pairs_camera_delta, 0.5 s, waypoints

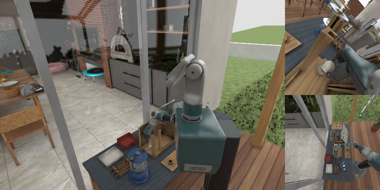R 60 387 1382, 3 91 41, -66 32 -68, 23, tips 15 20 125, 15 71 125, 6 45 70, -10 42 62, -21 40 56. Base. Camera 1803, -5 -90 -43

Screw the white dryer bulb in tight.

position x=+0 y=+0 z=-1 grip=+4 thumb thumb_x=-16 thumb_y=-1 thumb_z=+0 index index_x=+14 index_y=+1 index_z=+0 middle middle_x=+0 middle_y=+0 middle_z=-1 ring ring_x=+0 ring_y=+0 ring_z=-1 little little_x=-1 little_y=+0 little_z=-1 | base forward=+0 left=+0 turn_left=+0.0
